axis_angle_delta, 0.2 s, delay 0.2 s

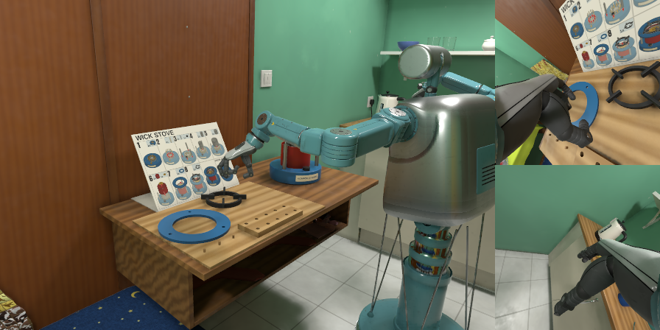R 424 -521 283, 0 0 -100, 88 -48 0, 96, tips 15 -12 123, 21 106 124, 4 106 125. L 390 641 144, 1 1 -100, -53 -85 -1, 32, tips 16 -14 109, 15 -79 110, 6 -44 74. Base. Camera -561 1283 538, 77 -56 -29, -58 -81 2

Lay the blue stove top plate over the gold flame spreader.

right position: 0.0 0.0 0.0
left position: -2.7 6.3 -5.9; rotation: -0.02 0.00 1.00 10.2; gripper: 3.2; thumb: 0.0 0.0 0.0; index: 0.0 0.0 -0.1; middle: 0.0 0.0 0.0
base: 0.0 0.0 0.0
